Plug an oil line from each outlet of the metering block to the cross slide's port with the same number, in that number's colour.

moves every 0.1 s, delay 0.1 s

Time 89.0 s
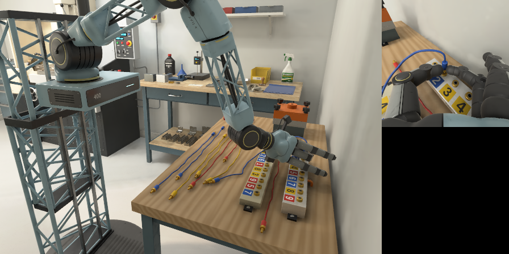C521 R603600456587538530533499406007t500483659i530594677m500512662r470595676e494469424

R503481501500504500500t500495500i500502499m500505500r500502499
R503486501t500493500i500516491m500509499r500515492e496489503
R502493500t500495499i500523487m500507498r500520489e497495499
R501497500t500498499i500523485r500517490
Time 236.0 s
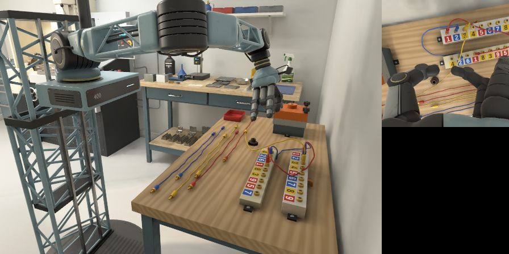C521 R582573489523594474433496426024t500475658i530622660m500522660r470624658e497498415

R497501522507515509500r500501499
R497502521507515508500
R497501520507515508500e511514514
R497502520508515507500i500502498
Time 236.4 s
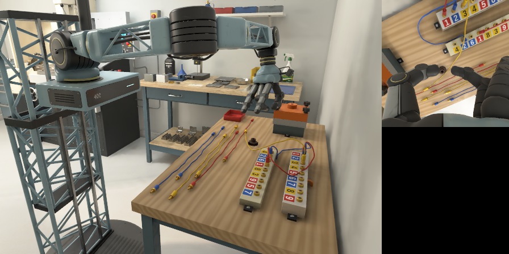C521 R580574499506598481418494443024t500475658i530623659m500522660r470625656e503503422

R497503520508515507500
R497503520509515507500
R497504520509515506500
R496505519510515505500i500503497
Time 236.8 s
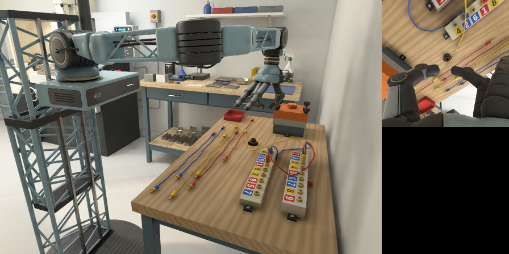C521 R579575508493600494408491462024t500475658i530623659m500522660r470625656e506509426

R496505520510515504500
R496506520510516504500e501522499
R496507521510515504500e499523498
R495509521511515503500
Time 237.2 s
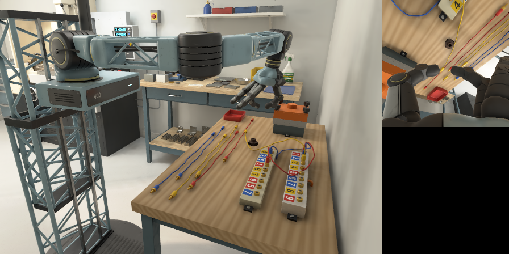C521 R577577516488599509402490481024t500475658i530622659m500522660r470625656e506514426

R495509521511515502500
R495510520511515502500
R495513520511515502500
R494515522511515501500
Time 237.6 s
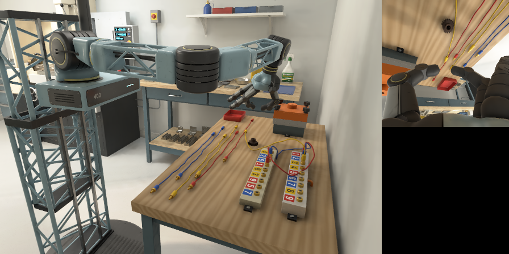C521 R575582527489595529401487505024t500475658i530622659m500522660r470625656e504526423

R494516523511516500500
R494519523511516499500e487532488
R493522523511515498500e486537490
R493524522510513498500
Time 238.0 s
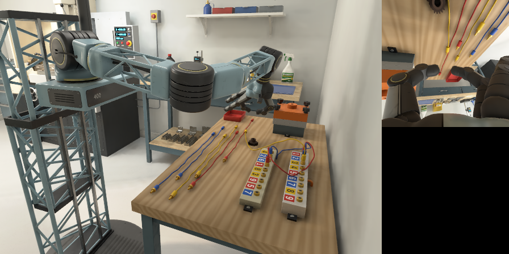C521 R572590537498589545405485526024t500475658i530622659m500522660r470625656e499539419

R495524520508512498500
R496523514506508499500
R497519508504504499500
R499511503
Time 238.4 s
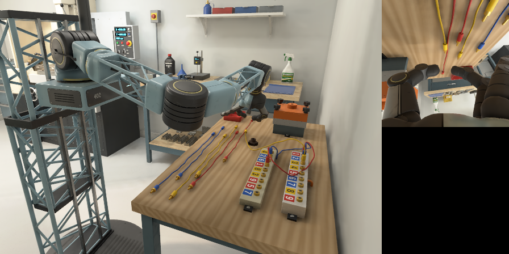C521 R571599544505585552408483536024t500475658i530622659m500522660r470625656e496547418

R499504501
hold
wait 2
R499505500500499501500
R499511500501498502500
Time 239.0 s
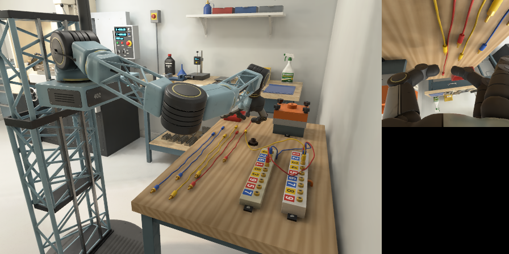C521 R571601544506585553408484536024t500475658i530622659m500522660r470625656e495549417

R499515500502497503500
R499516500502496504500e499514506
R498517501501496504500e500513507
R499517500501497503500
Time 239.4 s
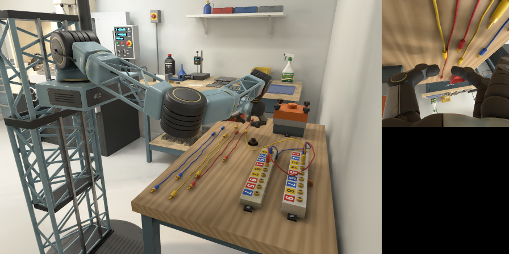C521 R570607544500584555408479532024t500475658i530622659m500522660r470625656e495554419

R499515500
R499513500e501498500
R499511501e503491499
R500509500e503491499
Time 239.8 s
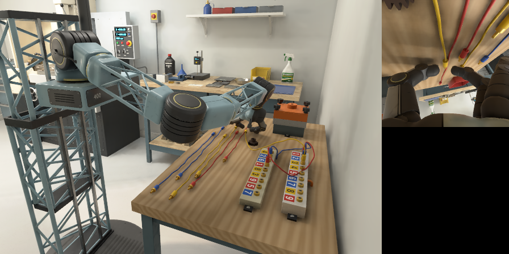C521 R570614544496583555407476529024t500475658i530622659m500522660r470625656e495555420

R500506499
R500505499
hold
hold
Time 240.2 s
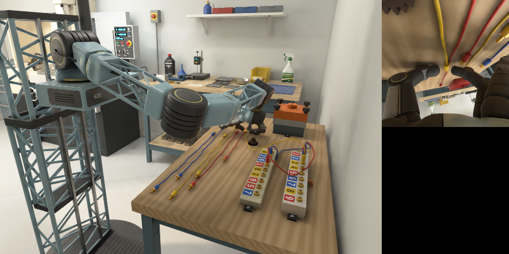C521 R570615544497583555407477529023t500476657i530622659m500522660r470625656e496554420

R500505499t500501501i500502498m500498500
R501506499t500504501m500495500
Rt500504501m500495500
Rt500504501i500503497m500495500
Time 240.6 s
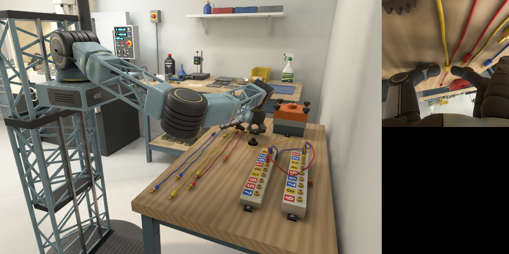C521 R570616544498583555407478529018t500479657i530621660m500520660r470625656e496553420

Rt500503501m500495500
Rt500503501m500495500
Rt500504500m500495500
Rt500504500m500495500
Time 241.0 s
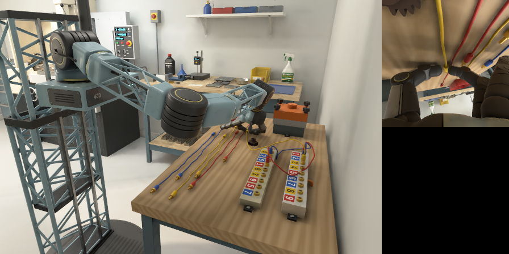C521 R571616544498583555407478529011t500481658i530621660m500515660r470625656e496553420

Rt500504500m500495500
Rt500504500m500500499
R498502501t500503498i500503497m500493495r500498502
R498499501t500509494i500499500m500482488r500494505
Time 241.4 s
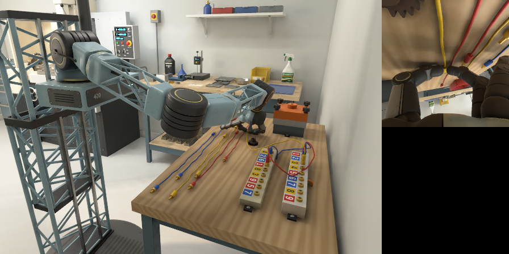C521 R570616544497583555407478529006t500484658i530621660m500512661r470625656e496554420

R498495501t500515490i500496503m500473481r500493506
R499490501t500515490i500493505m500474482r500493506
R500486500t500512493i500493505m500478487r500492506
R500484500500500501500t500509495i500494504m500484491r500492506
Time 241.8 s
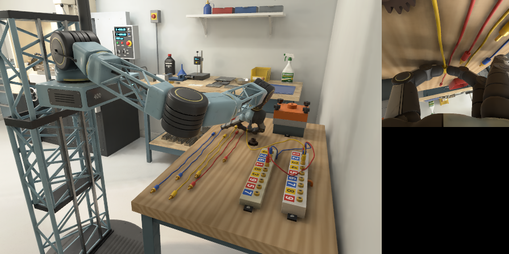C521 R570613544496583555407476529005t500484658i530611668m500512660r470618663e496552420

R500483500t500508495m500486492r500492506
R500483500i500501499r500492505
R500487500r500492505
hold
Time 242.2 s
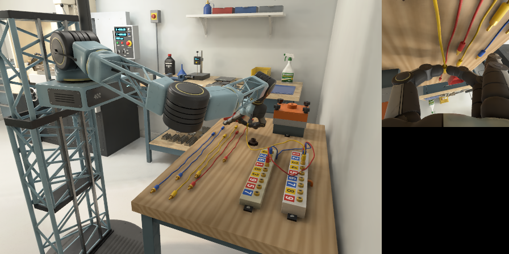C521 R570606544496583555407476529005t500483658i530602674m500512661r470608670e497548419

Ri500506496r500494503
hold
hold
R500495498499500500500r500496502
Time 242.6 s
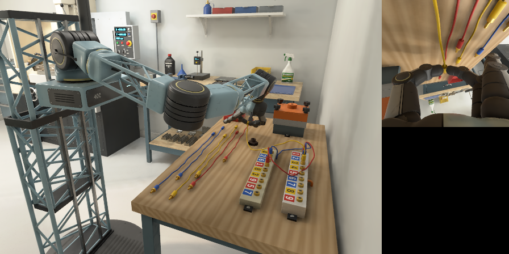C521 R570605544496583555407476529005t500483658i530603674m500512661r470602673e497548419

R500487497498499500500r500496502
R499479493496498500500e504483499
R499475488494497501500e505478499
R499472480491496501500r500497501e506471499
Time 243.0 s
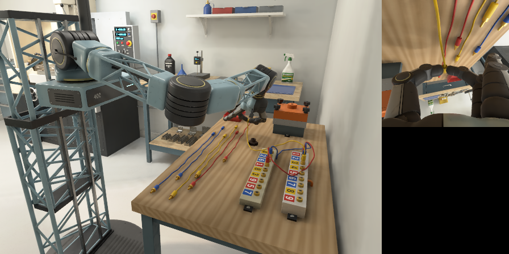C521 R570599542495585552407477528005t500483658i530603673m500512661r470597675e499541419

R498470473489495502500t500510494m500483490e506463498
R497470468487494502500t500512492m500480487e506459499
R497471463484493502500t500513491m500478485e505456500
R497475462483493502500t500515490m500475483
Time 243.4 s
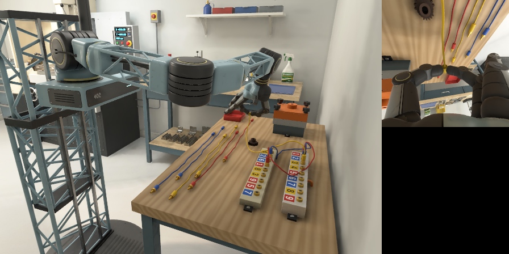C521 R569586529490593536405480525005t500483658i530603673m500512661r470595676e501524418

R497479462482493502500t500517489m500473481
R497483463482493501500t500518488m500472480
R497485463482493501500t500519487m500471479e503465507
R497488463481493501500e502470507
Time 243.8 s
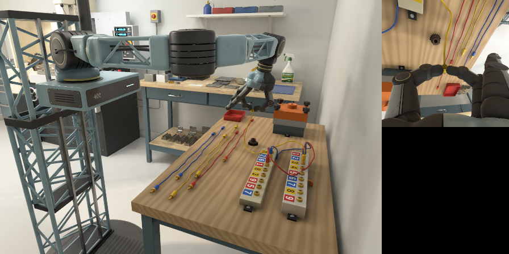C521 R567578513486598511403484520005t500484658i530603673m500512661r470595676e501508419

R497491463481494501500e501473506
R497493464482494501500
R496494464481494500500
R496496465481494500500e499467509
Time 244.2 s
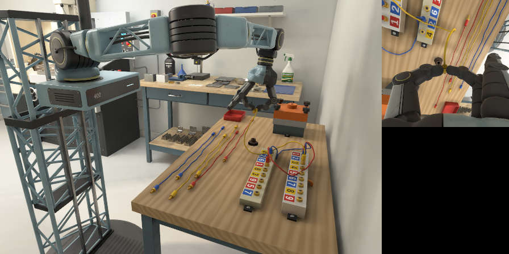C521 R566574498485598487402487515005t500484658i530603673m500512661r470595676e501499420

R496497465481494500500e497455513
R497498463482495499500e496449517
R496498462482495499500e496461514
R495499462482495499500e496468514
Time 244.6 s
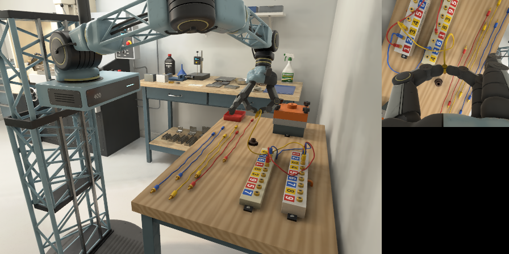C521 R565573482488591460401491510005t500484659i530603673m500512661r470595676e500482425

R496501461482495498500e497469516
R496502460482495498500e498477513
R495504457482495498500e498488506
R495508454482496498500e499495503
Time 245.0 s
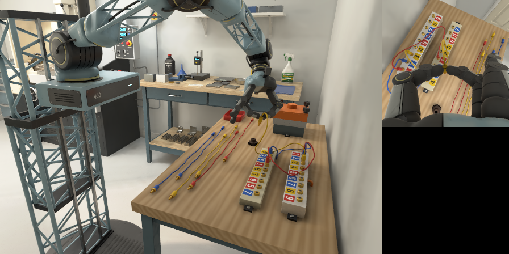C521 R563572465494577437400496504005t500484659i530603673m500512661r470595676e498469430

R495510453483496497500e500496503
R495513457484496497500e502491511
R495518462487497498500e504497510
R497524471490498498500
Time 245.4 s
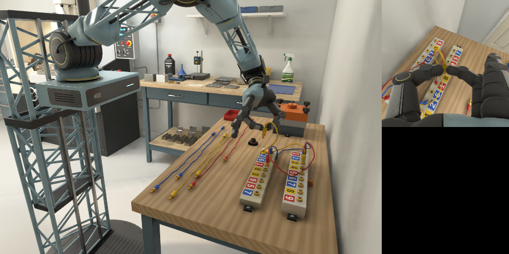C521 R561577442502557418400500498005t500484658i530603673m500512661r470595676e498466433

R498529479492498499500
R498531487494499499500
R499529493
R499525497
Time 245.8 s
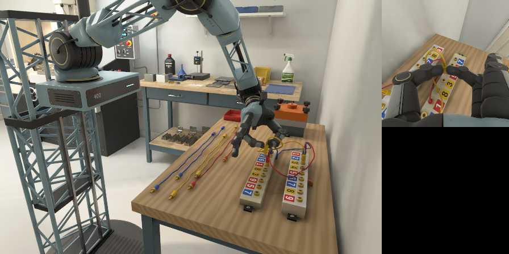C521 R560589434504548412400501496005t500484658i530603673m500512661r470595676e503475434

R500518499t500516490i500504498m500475483r500498501
R500511501t500512492i500502499m500479487r500495502
Rt500510495m500484491
R499501500i500501499r500499500
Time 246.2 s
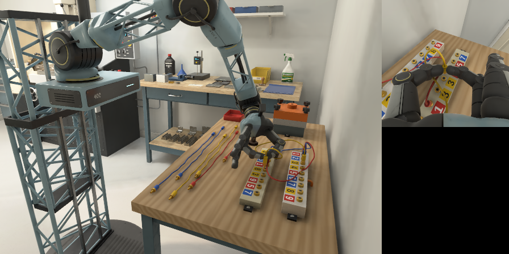C521 R560596433504548412400502496005t500484659i530605672m500512661r470592678e504479435

Ri500501499r500502499
hold
hold
hold
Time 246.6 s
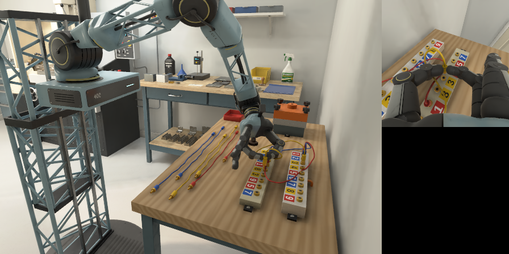C521 R560596433504548412400502496005t500484659i530602674m500512662r470592677e504479435

Rt500510494i500506496m500483490r500502499
hold
hold
hold
R500504502499500499500
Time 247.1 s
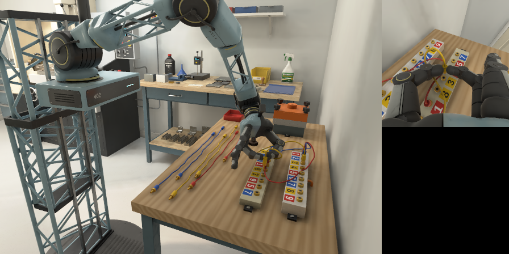C521 R560596433504548412400502496005t500484659i530603674m500512662r470594676e504479435

R501508504498499498500
R501510504499499498500
R501508502499500498500
R500504501
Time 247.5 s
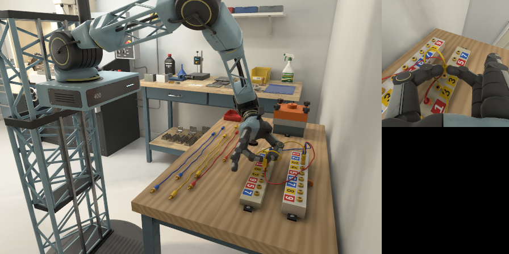C521 R560599435506547412400504495005t500484659i530603674m500512662r470594676e506481436

hold
hold
hold
hold
hold
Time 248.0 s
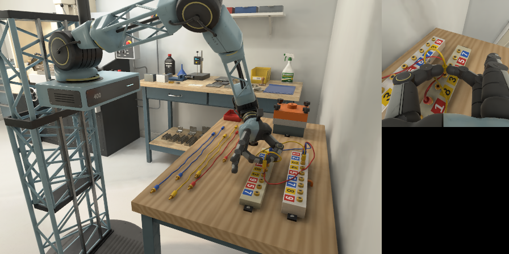C521 R560600435506546411400505496005t500484659i530603674m500512662r470594676e507482437

R500500501
hold
R500500501
hold
hold
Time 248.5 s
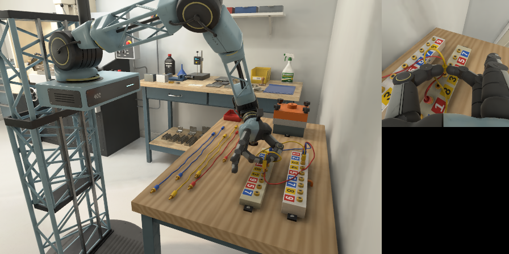C521 R560600435506546411400505496005t500484659i530603674m500512662r470594676e507482437

R499501501501500499500
R499503501
R500504500
R501505499
R500505499
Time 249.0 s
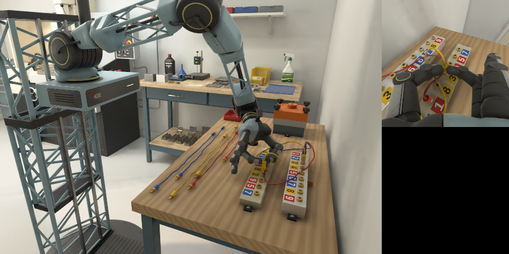C521 R560601435506547412400506496005t500484659i530603674m500512662r470594676e507483437

R499504500e501506498
R500503500t500511493m500482489
Rt500513492m500479487
Rt500514491m500477485
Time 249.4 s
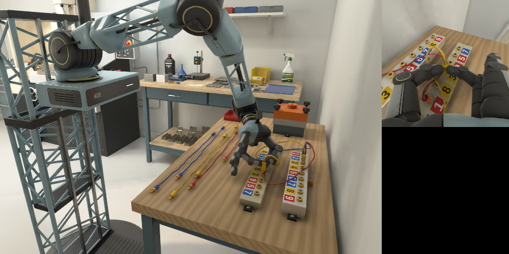C521 R560602435506547412400506496005t500484659i530603674m500512662r470594676e507485436

R500501500t500516489m500474482
Rt500518488m500472480
Rt500519487m500470477
hold
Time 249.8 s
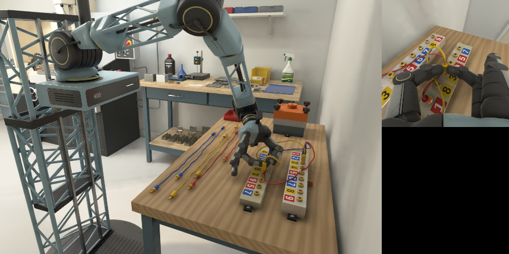C521 R560602435506547412400506496005t500484659i530603674m500512662r470594676e507485436

R500498500
R500494500
R500489499
R499487498t500517489i500504497m500474482r500499501
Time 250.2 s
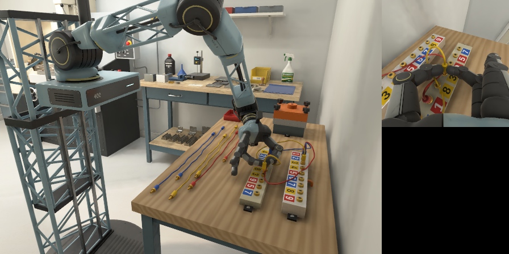C521 R560601435506547412400506496005t500484659i530603674m500511662r470594676e506482436

R499488498t500513492i500502499m500479487r500495502
R499491498t500510493i500503498m500483490r500496502
R500494498i500504497r500499501
Ri500504497r500502499
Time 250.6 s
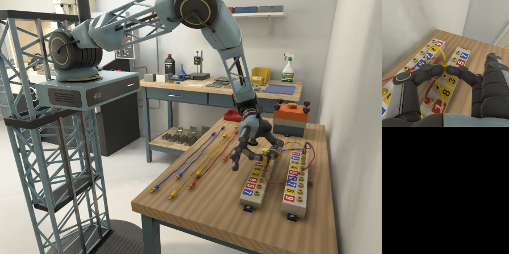C521 R560596434507547412400506495004t500484659i530603674m500511662r470591678e505479435

hold
hold
R499500500499500500500
R500503501497500501500
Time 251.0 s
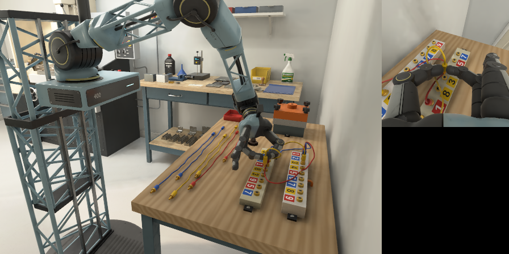C521 R560596434506547412400506496005t500484659i530601675m500511662r470593677e505479435

R501506503495500501500i500507496r500502500
R501508503493500501500
R500507502492500502500e512509522
R500507501494500501500e511505523
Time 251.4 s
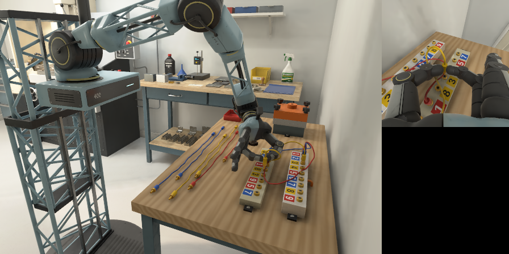C521 R560598435506541409400504495005t500484659i530604673m500511662r470595677e508483439

R500505501496500500500t500511493m500482489e508502519
R500503500m500483490r500500499
R500501500
hold
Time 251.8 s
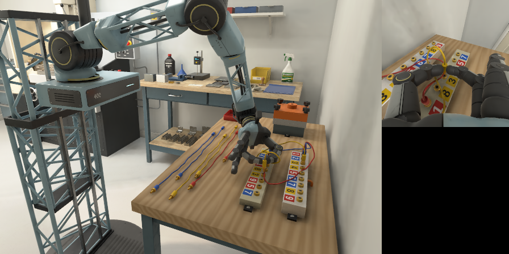C521 R560600435505535406400503495005t500484659i530607671m500511662r470594677e511484447

hold
R500500500
hold
R500501500
R500503501500500501500
R500505501501500501500
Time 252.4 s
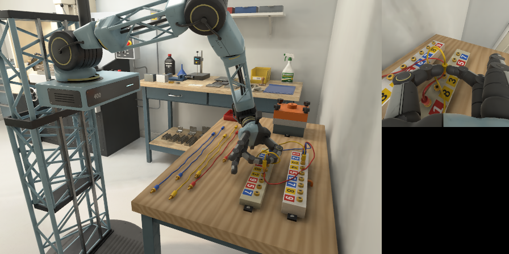C521 R560601435505535406400502495005t500484659i530607671m500511662r470595676e511485447

R500506499
R500505497
R501506498m500482489
R501506499t500513492i500501499m500479487
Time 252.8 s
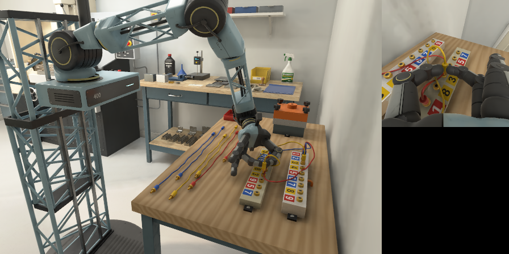C521 R560603435505536407400502495005t500484659i530607671m500511662r470595676e512486446

Rm500480487r500499501
Rm500479487
Ri500502498m500480487r500498501
Rt500511493m500482489
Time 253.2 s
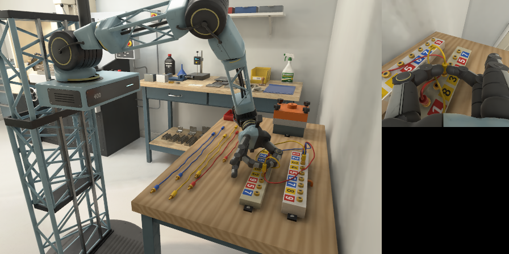C521 R560604435505536407400502495005t500484659i530603673m500512662r470594677e512487446

Rt500514491m500478485r500499500
R500504500t500516490i500506496m500475483r500501500
R500507500t500517489m500473481
Rt500519487m500470478
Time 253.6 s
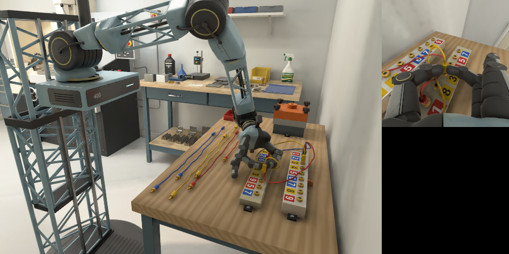C521 R560605435505536407400502495005t500484659i530602674m500512662r470594677e512488446

Rt500520486m500469477
hold
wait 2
R500501500t500518488i500507496m500472480r500503498
R500500500t500508493i500509494m500486489r500515492
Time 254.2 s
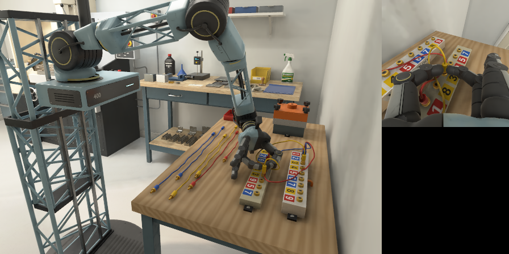C521 R560605435505536407400502495005t500484659i530603673m500512662r470595677e512488447

Rt500498498i500516489m500502496r500517491
R500498500t500493500m500509498r500521487
R500491498t500493500m500510499r500516489
R499484495t500493500i500505496r500513490
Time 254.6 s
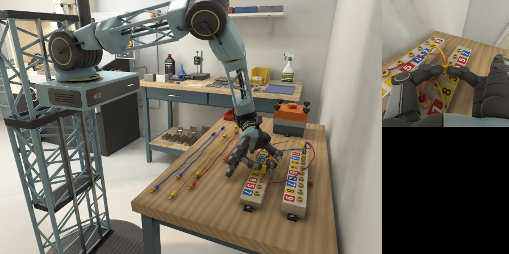C521 R560604434505536407400502495015t500480658i530616665m500518659r470617664e512486446

R499484493i500505496m500503501r500508493
R500488494t500499499i500505496
R500494497t500501500i500505496
Ri500505495m500499500r500503497
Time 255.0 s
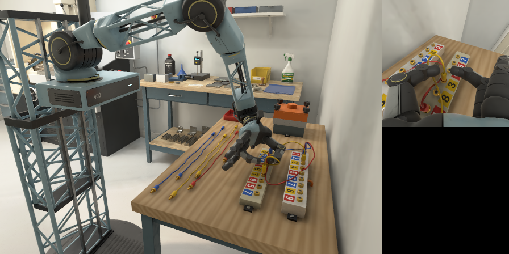C521 R560598432505536407400502495021t500477657i530621661m500521660r470622660e510482445

Ri500504496r500504496
Ri500504496
Rt500502500i500504496m500498500r500503497
Rt500505500m500495500
Rm500495500
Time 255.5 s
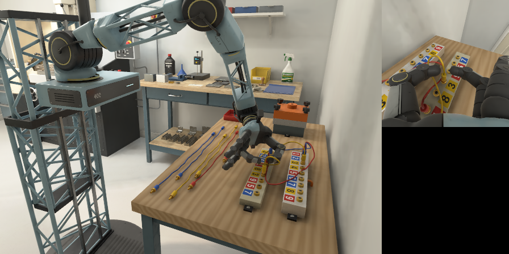C521 R560598432505536407400502495018t500478658i530620661m500519660r470621660e510482445

Rt500504500m500495500
Rt500504500m500495500
Rm500495500
Rt500504500m500495500
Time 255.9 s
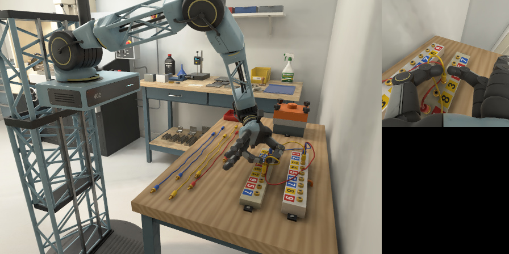C521 R560598432505536407400502495006t500483658i530620661m500513660r470621661e510482445

Rt500504500m500495500
Rt500504500m500495500
Rt500505500m500495500
Rt500505499m500494499
Rt500501499m500498499
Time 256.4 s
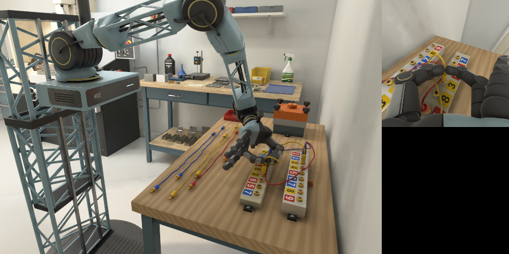C521 R560598432505536407400502495000t500487660i530620661m500508662r470621661e510482445

Rt500508494i500503497m500487492r500502498
Rt500515490i500499500m500477484r500499501
R500501500t500519487i500496503m500471478r500495504
R500504500i500494504m500474480r500493505
R500507500i500496503r500492506
